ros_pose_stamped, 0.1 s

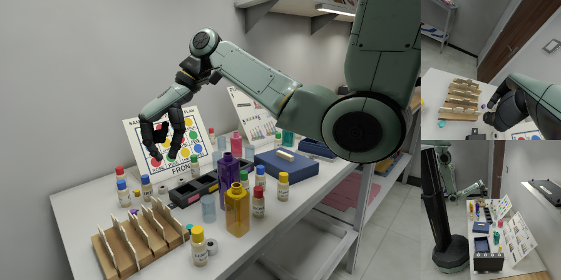R 371 291 180, -1 3 -100, 8 100 3, 2, tips 19 41 148, 21 72 150, 8 52 90, -14 48 80. Base. Camera -135 324 378, 91 -26 -33, -30 -95 -7
pose: {position: {x: 0.3710, y: 0.2913, z: 0.1797}, orientation: {x: -0.038, y: -0.999, z: -0.015, w: 0.005}}
gripper: {position: 0.0018}
thumb: {thumb_x: 0.0193, thumb_y: 0.0410, thumb_z: 0.1483}
index: {index_x: 0.0213, index_y: 0.0715, index_z: 0.1498}
middle: {middle_x: 0.0079, middle_y: 0.0524, middle_z: 0.0895}
ring: {ring_x: -0.0135, ring_y: 0.0485, ring_z: 0.0799}
base: {forward: 0.0000, left: 0.0000, turn_left: 0.000}

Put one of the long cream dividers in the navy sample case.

pose: {position: {x: 0.3511, y: 0.3412, z: 0.1648}, orientation: {x: 0.024, y: -0.999, z: -0.029, w: 0.007}}
gripper: {position: 0.0025}
thumb: {thumb_x: 0.0193, thumb_y: 0.0405, thumb_z: 0.1484}
index: {index_x: 0.0206, index_y: 0.0719, index_z: 0.1496}
middle: {middle_x: 0.0079, middle_y: 0.0516, middle_z: 0.0888}
ring: {ring_x: -0.0132, ring_y: 0.0482, ring_z: 0.0792}
